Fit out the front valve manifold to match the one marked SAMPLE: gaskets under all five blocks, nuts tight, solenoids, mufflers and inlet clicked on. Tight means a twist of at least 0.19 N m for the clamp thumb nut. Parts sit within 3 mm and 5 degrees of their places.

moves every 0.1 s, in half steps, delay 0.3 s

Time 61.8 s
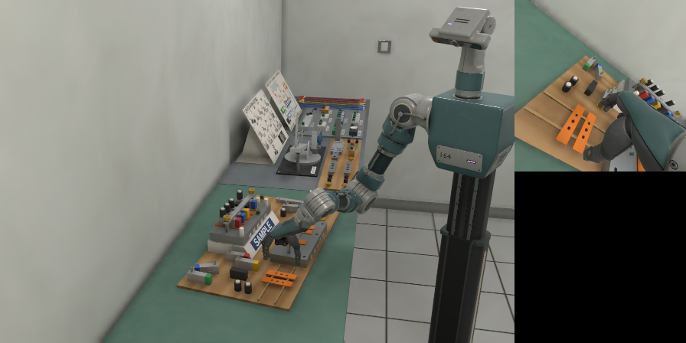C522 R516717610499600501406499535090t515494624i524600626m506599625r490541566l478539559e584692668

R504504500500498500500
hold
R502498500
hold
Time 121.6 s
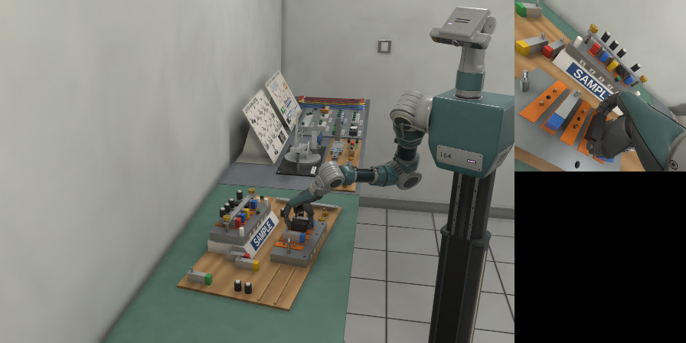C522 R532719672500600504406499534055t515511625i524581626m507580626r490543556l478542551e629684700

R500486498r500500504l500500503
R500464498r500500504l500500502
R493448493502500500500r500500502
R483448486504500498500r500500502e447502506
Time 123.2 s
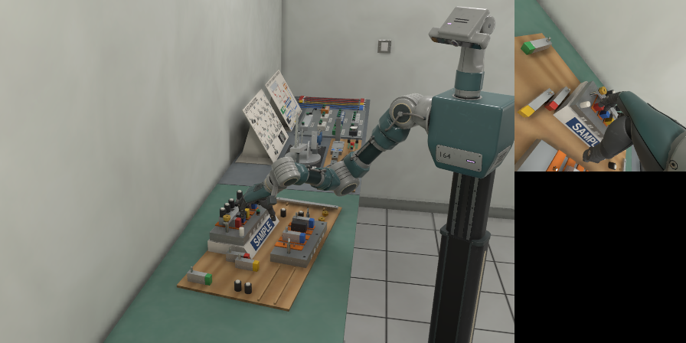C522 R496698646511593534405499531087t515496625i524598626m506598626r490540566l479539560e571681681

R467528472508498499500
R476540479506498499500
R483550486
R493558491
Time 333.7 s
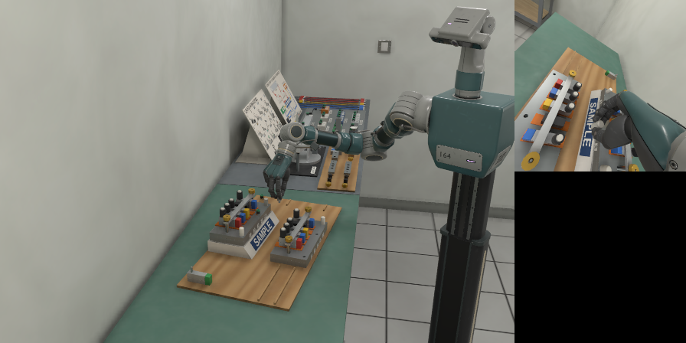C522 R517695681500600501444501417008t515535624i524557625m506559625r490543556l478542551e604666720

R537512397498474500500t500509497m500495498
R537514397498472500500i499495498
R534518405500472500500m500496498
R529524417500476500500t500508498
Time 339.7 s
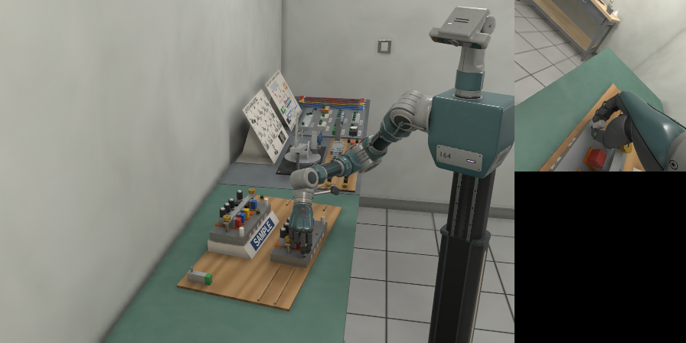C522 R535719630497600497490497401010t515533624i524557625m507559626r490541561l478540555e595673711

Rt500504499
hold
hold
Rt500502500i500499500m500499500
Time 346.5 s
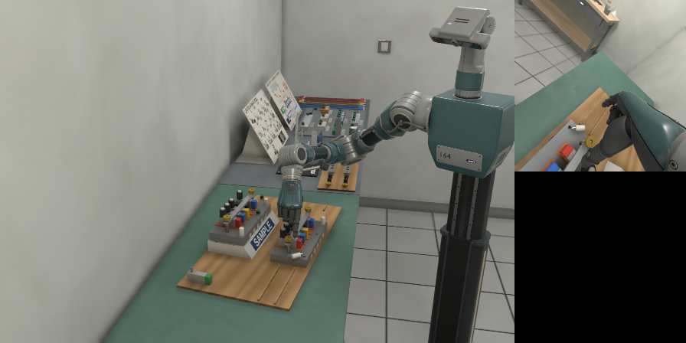C522 R527698630500600501491501400069t515489623i515603624m506544574r490540566l479539560e581666711

R491506473530496483500t500512500i500488500
R491506475530496483500t500512500i500488500
R492506477530494483500t500511500i500489500
R492506477530494483500t500509500i500495500
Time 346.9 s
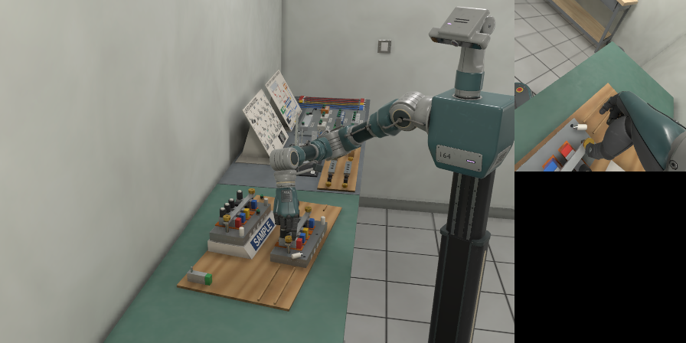C522 R525700626511597522496523403040t515507624i515580625m506544574r490540566l479539560e566660706

R493506475530494483500t500509500i500496500
R493508473530494483500t501500500i500496500l500500499
R493508473530496481500t501506499i501489498m500500498r500500498l500501498e467506414
R493508475530496481500t500503500i500499500m500500501r499500500l500501500e469494418
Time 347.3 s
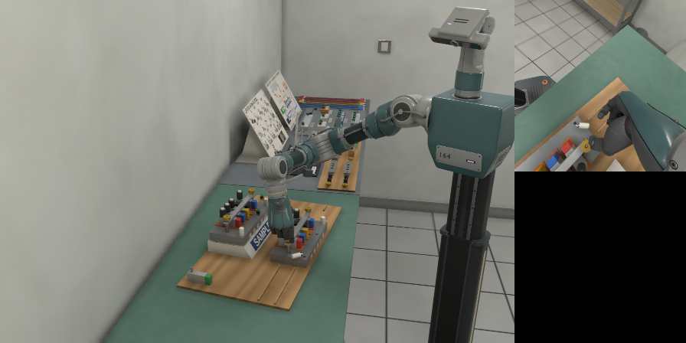C522 R523701622522587544504544410021t515520624i515570625m506543574r490540566l479539560e553657692

R492508477530496483500t500506499i500497499m501500500r499500500e470488420
R494510481526496485500t500512498i501492498m500500498r500500498l500500498e476488427
R498512486522496486500t499500500i500503500m500500501r500500501l500499500e480486440
R502520496517496488500i499506501m500500501e487486456
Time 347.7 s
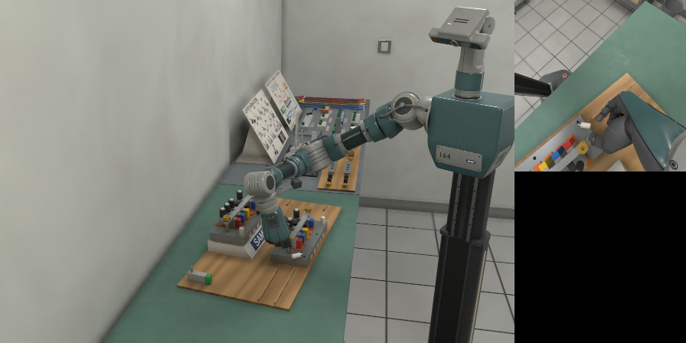C522 R521703617532571563515562423013t515526624i516564625m506543574r490540565l479540559e546659674

R507534507515498492500r500500502e493492473
R510546519511500495500t500498501e497496492
R515556528e501504506
R517554530500500500500
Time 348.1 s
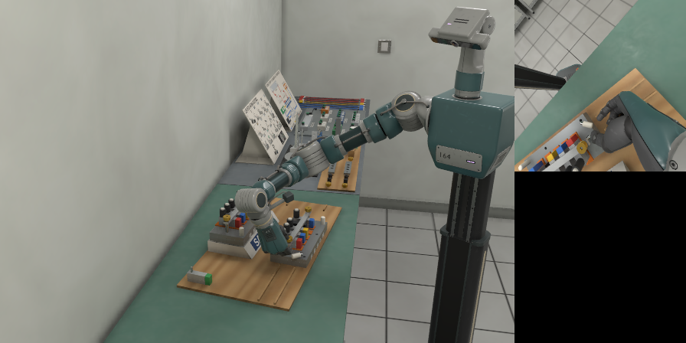C522 R520706615537556574524571434012t515528624i515566625m507543574r490540566l478539559e542656661

R515542526500500500500
R510526515
R505510507
hold
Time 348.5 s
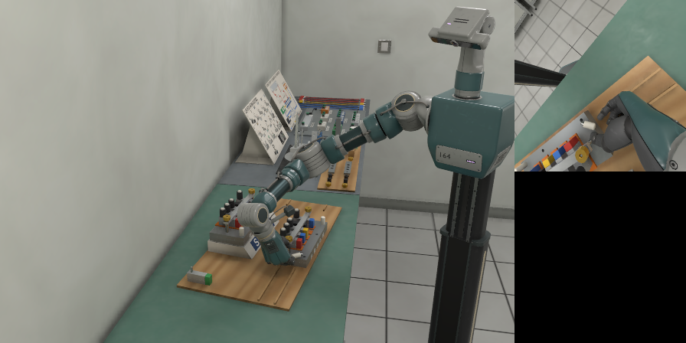C522 R523718620538552576526573437014t515527625i515567625m507543574r490540566l478539559e543656662

hold
R504498500
hold
hold
R506498501
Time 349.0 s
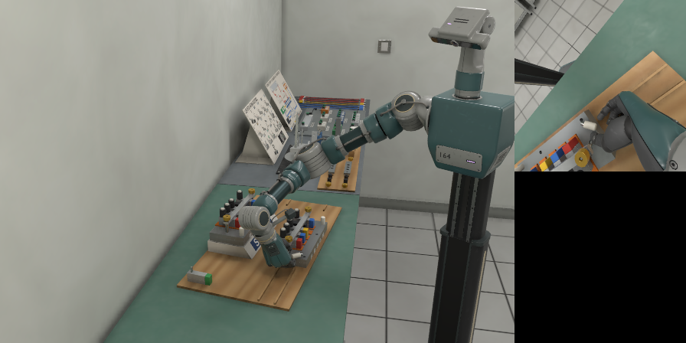C522 R524720622538552576526573437014t515527625i515567625m507543574r490540566l478539559e543658663

hold
R504498502
hold
hold
hold
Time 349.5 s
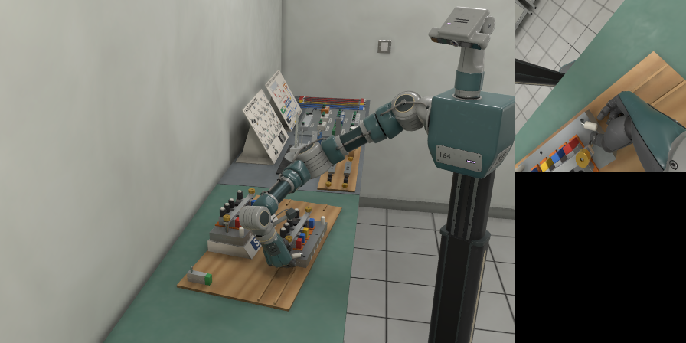C522 R524720622538552576526573437014t515527625i515567625m507543574r490540566l478539559e543658664

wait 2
R506504505
R509508509
R511508513
R511508511
R509508509
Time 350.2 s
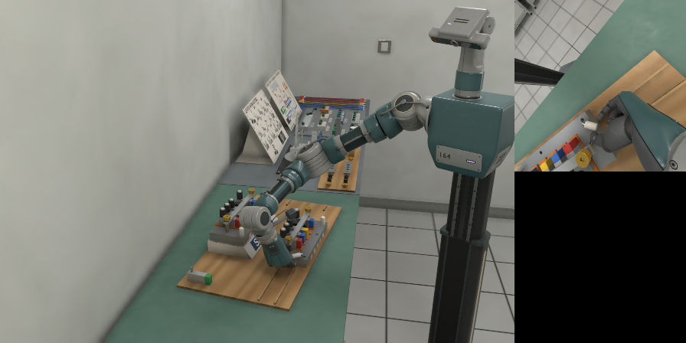C522 R524720622538552576526573437014t515527625i515567625m507543574r490540566l478539559e544658664

R509506509
R507502507
R504500504
hold
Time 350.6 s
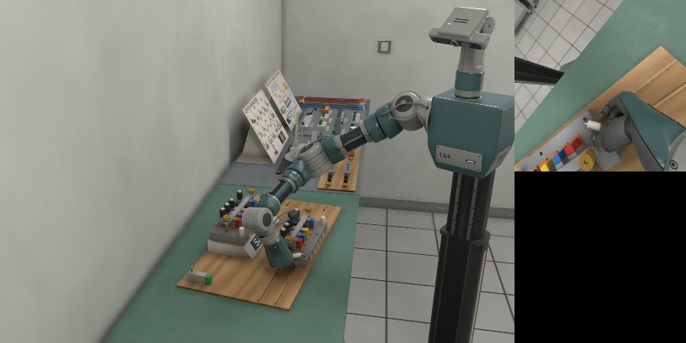C522 R526723625538552576526573437014t515527625i515567625m507543574r490540566l478539559e544658666

hold
Rt500505500i500499501
Rt500507500i500496501
Ri500495500
Rt500502499i500497499
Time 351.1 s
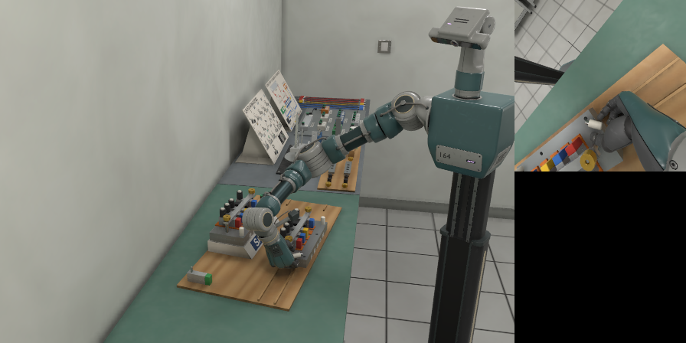C522 R526723626538552576526573437014t515527625i515567625m507543574r490540566l478539559e544658667

Rt501506498i501493498m500500499r500500499l501501499
R504496498t501509497i501490497m500500497r500500497l501500497
R502492496l501500497
R500486496i501493498m500500497r500500497l501500497
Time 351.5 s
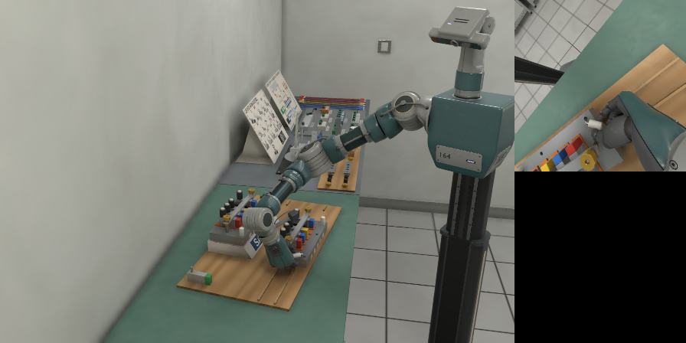C522 R526723626538552576526573437005t515533625i515563625m507543574r490540566l478539559e544658667

R500484496m500500497r500500497l501501497
R501480494m500500497
R501480494m500500497r500500497l500500498
R500486496m500500497l500500498
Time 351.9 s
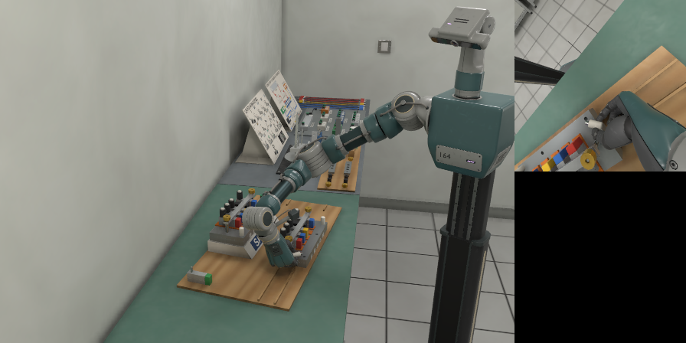C522 R526722625538552576526573437003t515534624i516561625m507544571r490540563l479539556e544658667

Rm500500497r500501497l500500498
hold
Rm500500497r500501498l500501499
hold
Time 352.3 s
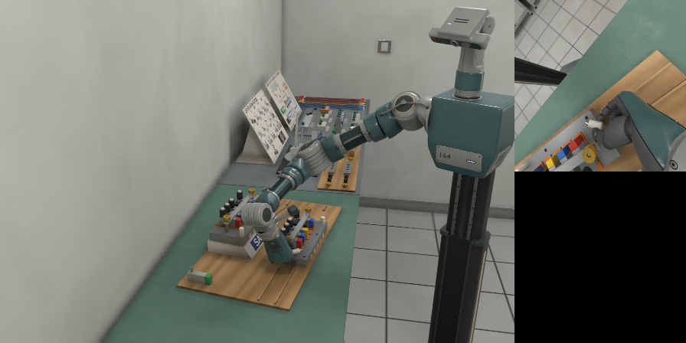C522 R525718624538552576526573437003t515534624i516561625m507544567r490540560l479540553e544657667

R506496501499500506500
R508494503496502516500m499501499r500501499l500501499
R510492505491504523500
R511490505491504529500
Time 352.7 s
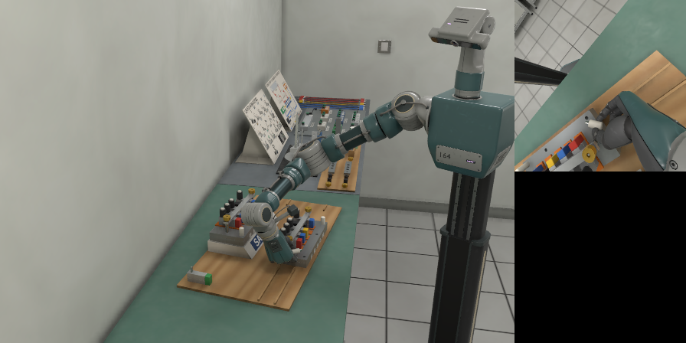C522 R525718624538552576526573437003t515534624i516561625m507544564r490541557l479541552e544657667

R511488505490506533500r499501499
R511488505488506533500
R511490505488504533500
R513492505490504533500
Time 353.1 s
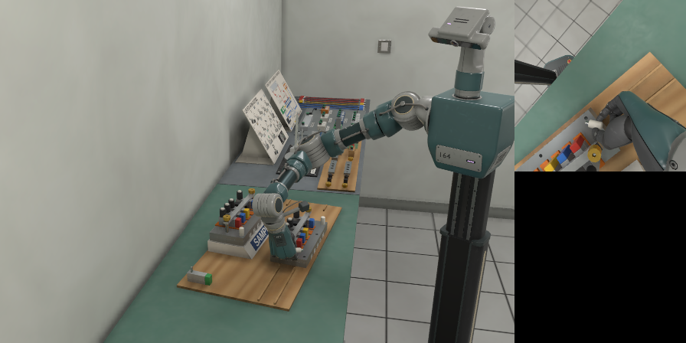C522 R527717625529563572510573433003t515534624i516561625m506545563r490542556l478541551e544654676

R514492503490506533500
R512492503489506531500
R511492505489504531500
R513494507490504533500
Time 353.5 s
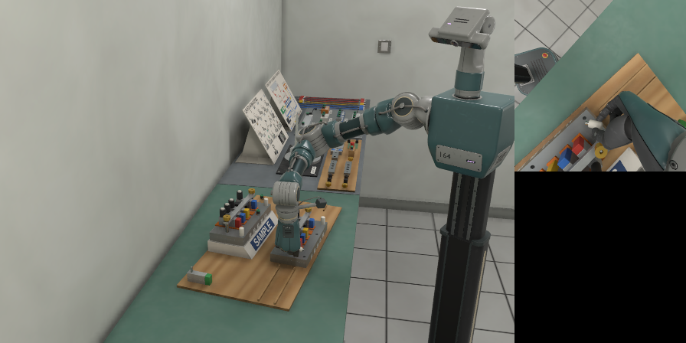C522 R528716626514574566489568427003t515534624i516561625m506545563r490542556l478542551e546649687

R515496506490506533500
R513498505490506533500
R513498505490504533500
R513498505490504533500
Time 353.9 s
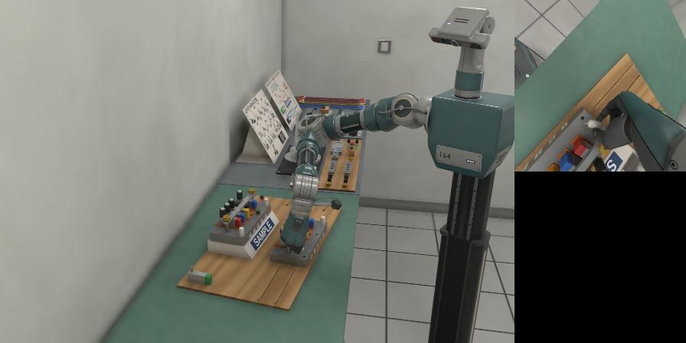C522 R530715626497580560471557423003t515534624i516561625m506545563r490542556l478542551e547643694

R514500503491504531500
R514500503491504531500
R513502505490504533500
R515502506490504533500
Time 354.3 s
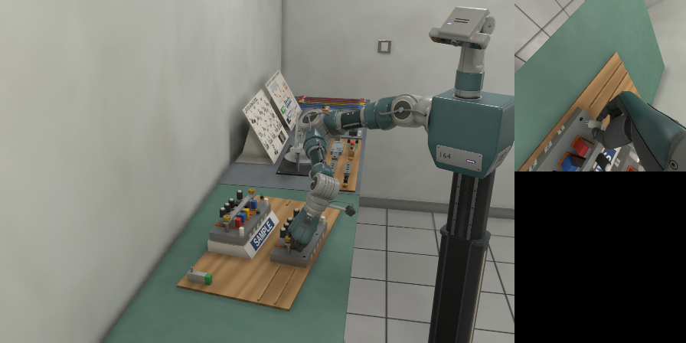C522 R531715627480582554455541421003t515534624i516561625m506545563r490542556l478542551e549640699

R515502506490504533500
R514504503490504533500
R514506503490504533500
R512504503490504533500e514530498
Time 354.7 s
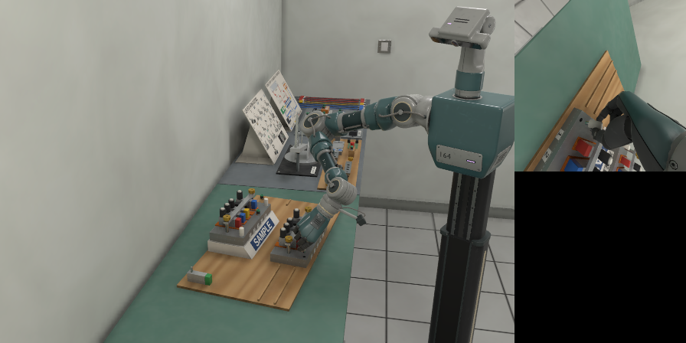C522 R533715628462579549445523420003t515534624i516561625m506545563r490542556l478542551e551643701

R510502503493504527500e511524495
R508502501496504520500
R506502501499502512500
R504500500500500504500
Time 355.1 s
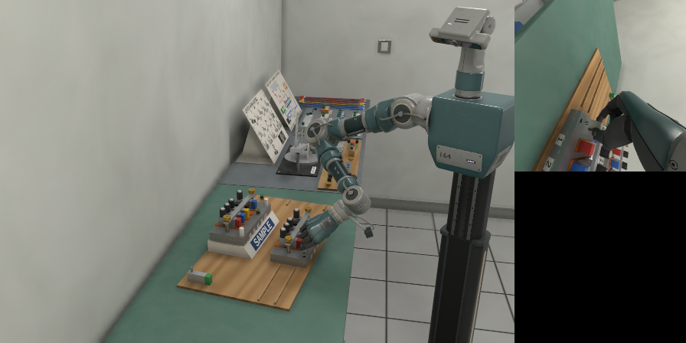C522 R534716629446571545439503421003t515534624i516561625m506545563r490542556l478542551e555649701

hold
hold
hold
R502500500
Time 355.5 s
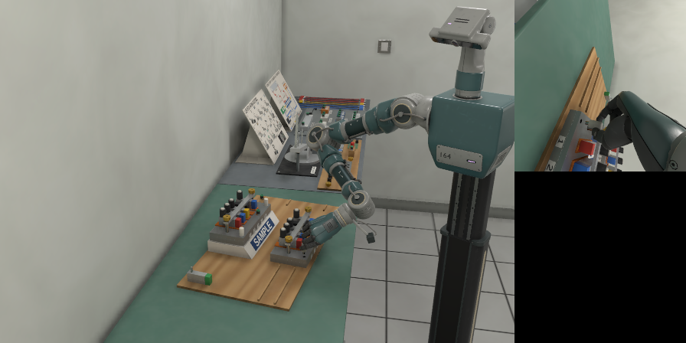C522 R535716629442568544438497422003t515534624i516561625m506545563r490542556l478542551e556653700

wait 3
R504504498
R506508499
R506508499
R504506498498500502500
R502506500
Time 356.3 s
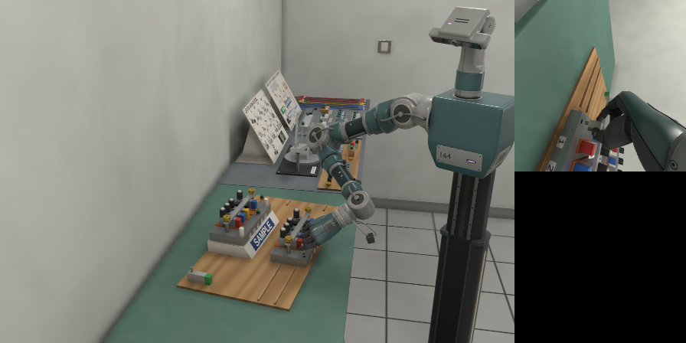C522 R535717629442568544438498422003t515534624i516561625m506545563r490542556l478542551e556653700

R502506500500500500500
R502504500
R504504498
R504504498
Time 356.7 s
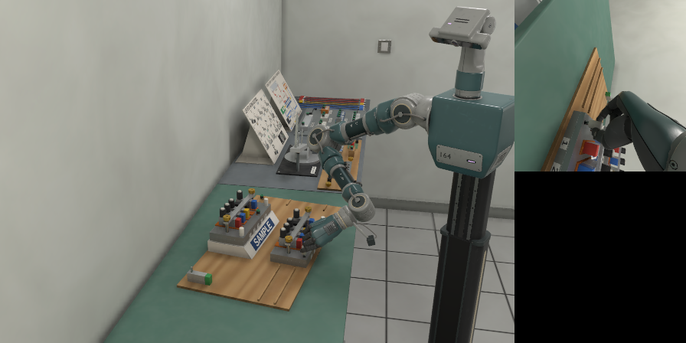C522 R535718629441568544438496422003t515534624i516561625m506545563r490542556l478542551e557654700

R502504500
hold
hold
hold
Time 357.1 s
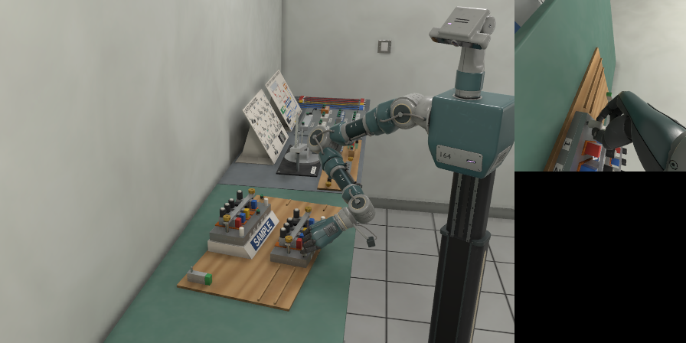C522 R535719629441568544438497422003t515534624i516561625m506545563r490542556l478542551e557655700

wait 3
R504502498t502513496i502488496l500500501
R504504498t502519494i503483494
R502504500i503482494
R502504500t502514495i502486495
Rt501504499i501495499
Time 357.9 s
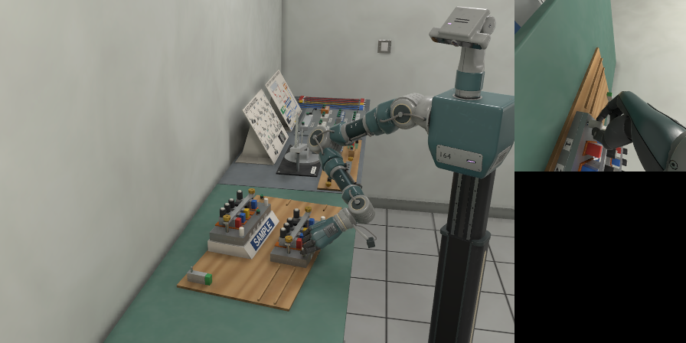C522 R535720629441568544438497422003t515535624i516561625m506545563r490542556l478542551e557655700

Rt500499500i500501500
Rt500498500i500501500
Rt501498500i500502500
Rt501498500i500502500
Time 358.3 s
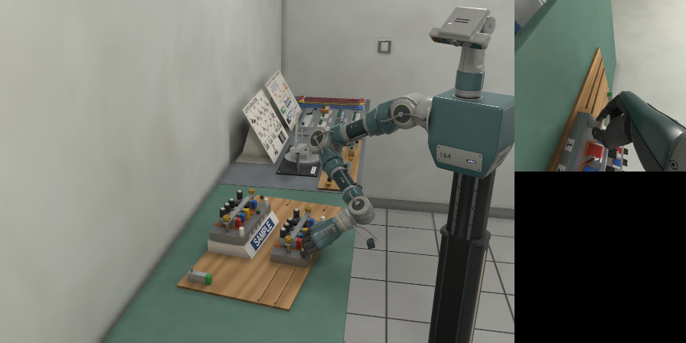C522 R535721629441568544438497422003t515535624i516561625m506545563r490542556l478542551e558655700

Ri500502500
Rt500497500m500500502r500499502l500500501
Rt500497500m500497504r501497503l501499504
Rt500497500i500501500m500499507r500498506l501498505
R502498500t500498500m500500504r500499504l501498505
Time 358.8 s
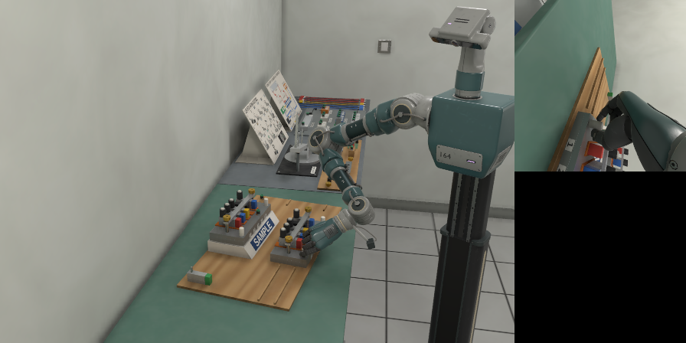C522 R535721629441568544438497422008t515532624i516564625m506545563r490542556l478542551e558655700

R502494500496500496500m500500503r500500503l500500503
R500488502493500491500t500499500i499500500m500500502r500500502l500500502
R500482504488500485500m500500502r500500502
R500478502484500478500m500500502r500500502
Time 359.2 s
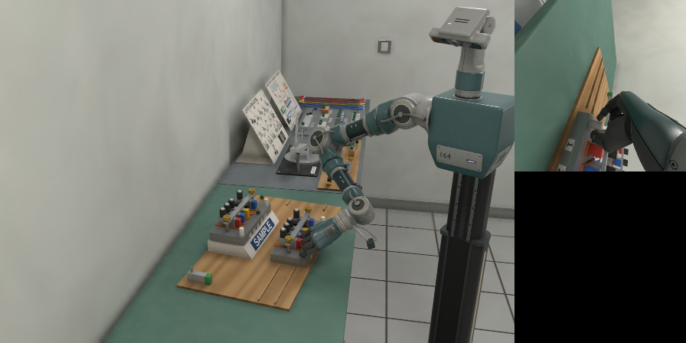C522 R535721629442568544438497422011t515528624i516566625m506543569r490540562l478539557e558655700

R498476504483500474500m500500502r500500502l501500501
R498478504481500474500m500500502r500500502
R500480504481500474500m500500502
R498484504481500474500m500501502l500499501
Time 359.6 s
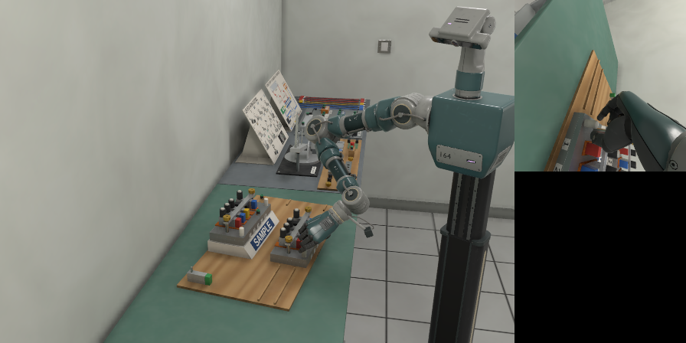C522 R535718629449577538438497422012t515528624i515566625m506543571r490540564l478540558e555647703

R498488504481498474500
R498490504481498474500t500502500i500497500
R498492504481500474500t500504500i501495500
R498496504480500476500t500504500i501495500
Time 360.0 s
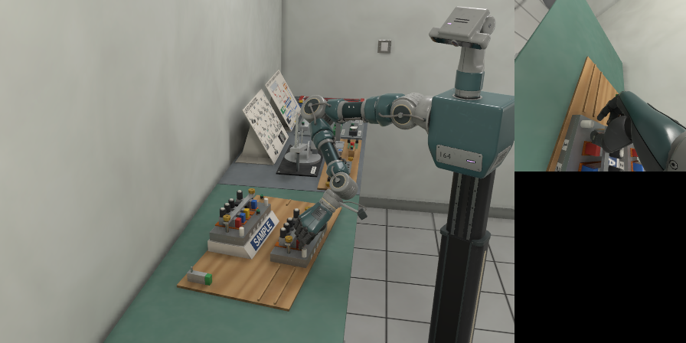C522 R534714629468592524438499422012t515528624i515566625m506543573r490540566l479539560e551630707

R498498504480500476500t500504500i501495500
R498498504482500476500t500503500i500495500
R498498504486500478500t500503500i500495500
R500498502490500485500t500504500i500495500
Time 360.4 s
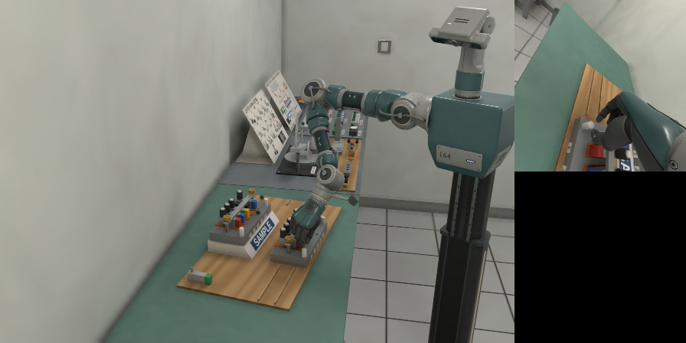C522 R534714629486598510438499421006t515531624i516561625m506543574r490540566l479539560e550615708

Rt500504500i501495500
R502498500498500498500t500504500i501495500
Rt500504500
Rt499504500i500497499
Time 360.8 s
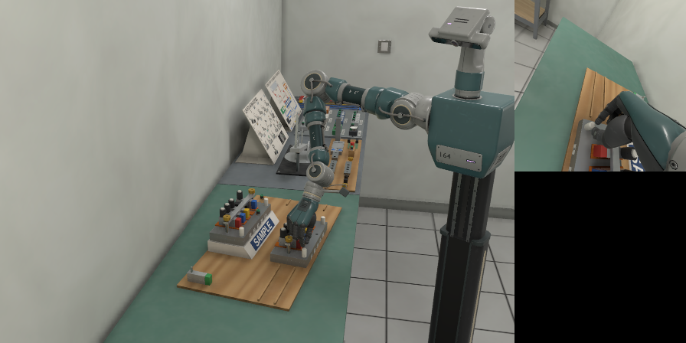C522 R534714629500600501438500421000t515536624i516555626m506543574r490540566l479539560e551608708

Rt500504500
Rt500501499i500497499
Rt500504498i501494498m500500499r500501499l500501498
Rm500500497r500500497l501500497
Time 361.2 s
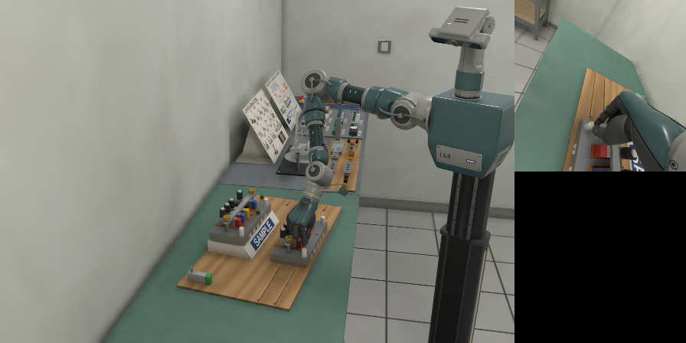C522 R534713630500600500438500421000t515539625i517552626m506543574r490540566l479539560e551607708

R502498498m500500497r500500497l501500497
R502500496m500500497r500500497l501500497
R502500498m500500497r500501498
Rl500501499
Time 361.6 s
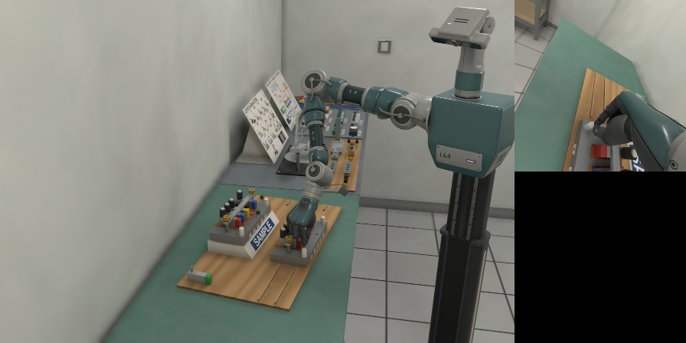C522 R534713630500600500438500421000t515539624i517551625m506544572r490540564l479539558e551607708

Rr500501499l500501499
Ri501496499
Rt501503499
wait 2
Rt500504499
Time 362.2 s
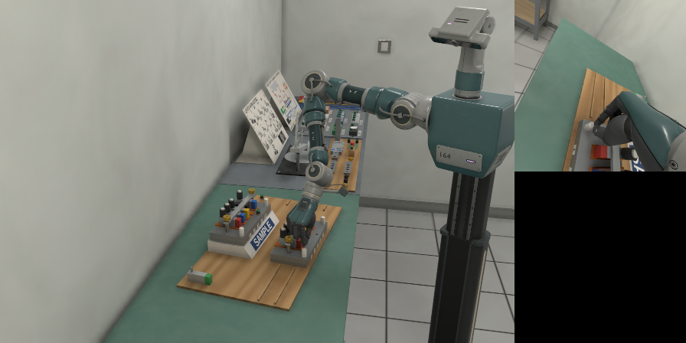C522 R534714629500600500438500421000t515540624i517551625m506544569r490541561l479540555e551608708

hold
Rt500504499
hold
R502502496
R503506494
R503508494
R502506496i500497499
R504506498t500503499
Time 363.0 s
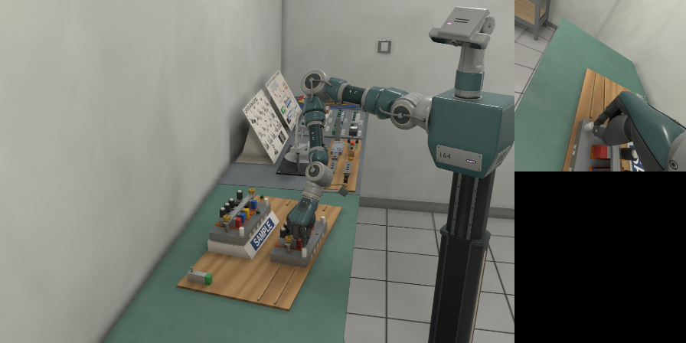C522 R534714629500600500438500421000t515539624i517550625m506544569r490541561l479540555e551608708

R504506498
R502508500i501497499
R502510500
R504516500t500507498i501494498
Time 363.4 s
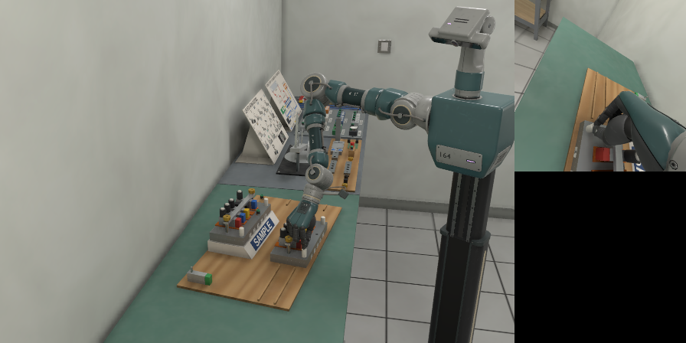C522 R534715628500600500438500421000t515539624i517550625m506544569r490541561l479540555e550611708

R504520502500500500500t501508498
R504520504l500500501
R504522504i501495498m500500501
R504524502
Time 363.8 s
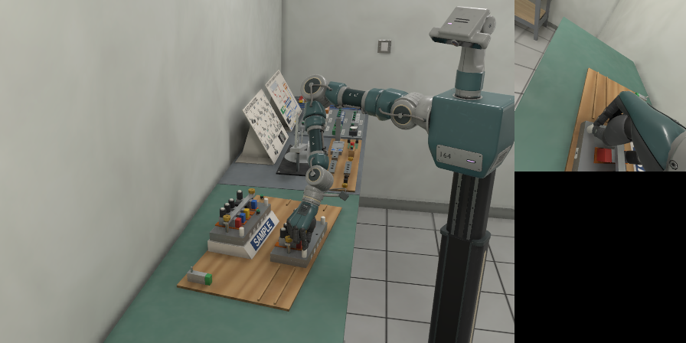C522 R534717628500600500439500421000t515538624i517549625m506544569r490541561l479540555e550612708

Ri501494498
hold
hold
R504506504
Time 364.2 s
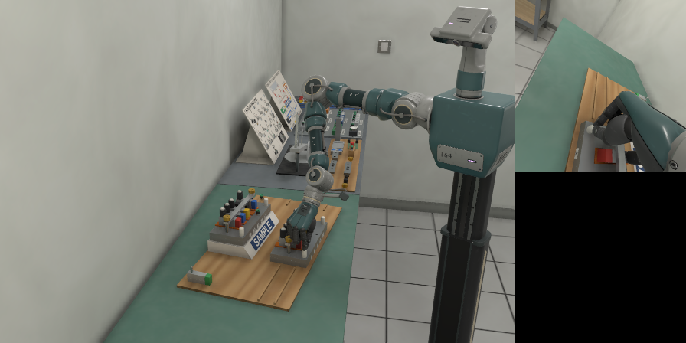C522 R534717628499600499439499421000t515538624i517548625m506544569r490541561l478540556e550613708

R504490504
R502480500
R502472498t501509498i501494498r500500501
R506478499t501510497i501493497
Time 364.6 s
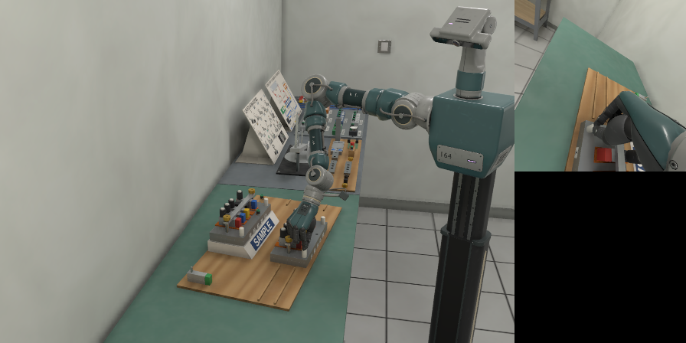C522 R534716628500600500439500421000t515539624i517549625m506544569r490541561l478540556e550612708

Rm500500499r499500500
Rt501513496i501489496r500500499l500500499
Ri502488495m500500498r500500498
Rt502513495i502490496
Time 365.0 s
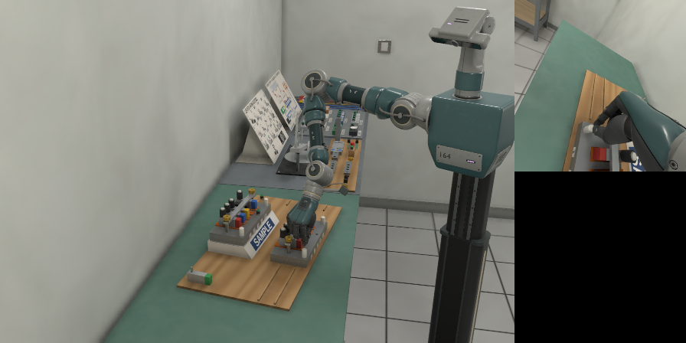C522 R534712628500600500439500421000t515540624i517550625m506544569r490541562l478540556e551607708

Rt502506498i501497499m500499503l501500499
Rt500486503i500516504m499500521r500500501
Rt499469503i501540502m498525549r500500502l501500501
Rt500457501i503551498m500549550r500500504l500500502
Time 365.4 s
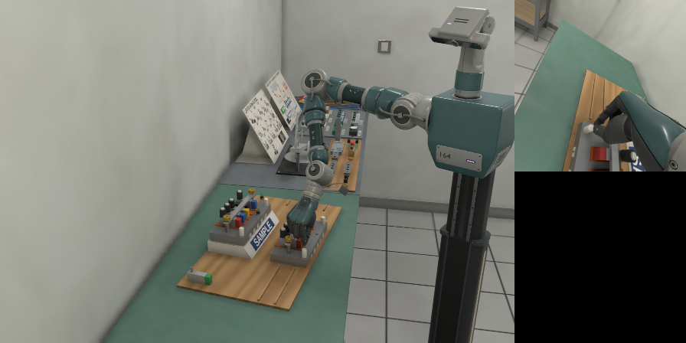C522 R534712628500600500439500421000t514542624i517551625m506544568r490541560l478540555e551607708

Rt501461497i505537496m501559532
Rt501474495i503518496m501535509l500500502
Ri504507498m501517500r500500502
Ri503503499m500508499l500500502
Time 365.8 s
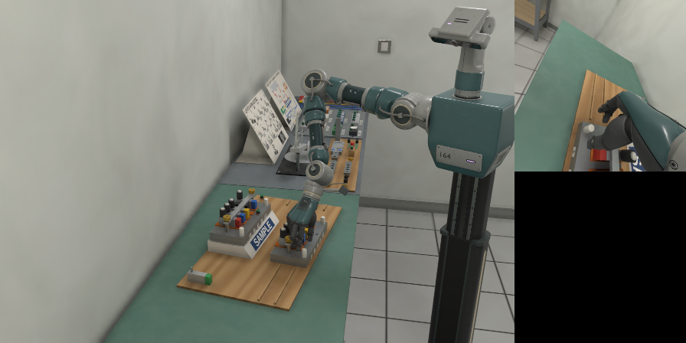C522 R534712628500600500439500421064t514507627i519594627m505576622r490541563l479540556e551607708

Rt500498500m500506500
Rr500499501l500499501
hold
hold
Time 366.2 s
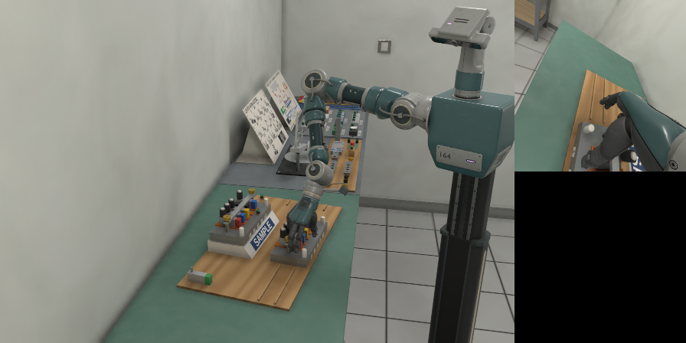C522 R534712628500600500439500421096t515488623i524606624m506605625r490541565l478540558e551607708

Rl501500501
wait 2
R502476500t500505501i500496501m500499500
R500454504t500511501i500490501m500493500
R496446516500504500500t500516501i500486501m500488500
R494454534500506500500t500513500i500488500m500488500
